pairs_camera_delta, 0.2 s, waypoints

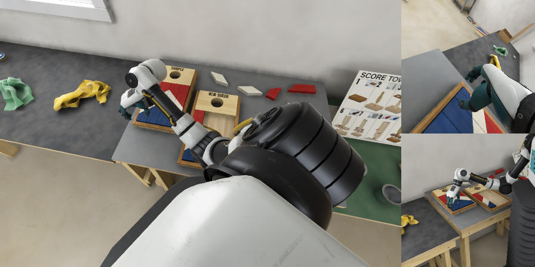R -255 -74 730, 0 50 87, -99 12 -7, 55, tips 15 12 124, 24 81 126, 6 82 125, -10 40 66, -21 39 60. Base. Head -48 60. Camera 667, 0 -49 -87

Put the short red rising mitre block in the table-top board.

position x=+34 y=-8 z=+6 rotation rx=+0.4 ry=+6.0 rz=+10.4 grip=-1 thumb thumb_x=+0 thumb_y=+0 thumb_z=+0 index index_x=+0 index_y=+0 index_z=+0 middle middle_x=+0 middle_y=-1 middle_z=+0 little little_x=+0 little_y=+0 little_z=-1 | base forward=+0 left=+0 turn_left=+0.0
